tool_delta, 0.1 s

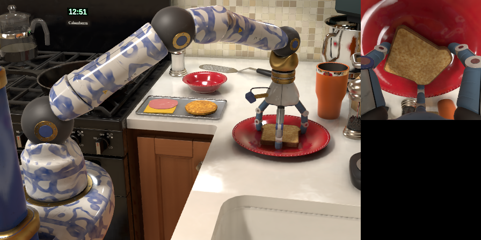R 248 604 1255, 0 100 0, 23 0 97, 117, tips 0 -69 147, 56 32 147, -57 33 147. Base. Camera 1539, -1 41 91, 100 3 0

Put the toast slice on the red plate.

R500500499500500500499t500499500i500501500m500501500 B500500500
